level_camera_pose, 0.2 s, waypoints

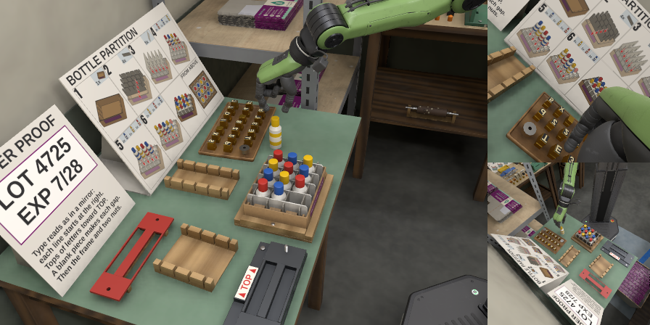R 42 571 918, 2 99 10, -97 0 23, 16, tips 15 25 124, 15 68 126, 7 44 74, -10 40 66. Base. Camera 688, -3 62 78, 100 5 0
R511643480502599510403500523016t500500500i500500500m500500500r500500500 B500500500

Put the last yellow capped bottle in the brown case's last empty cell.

R510643481502599510403500525015
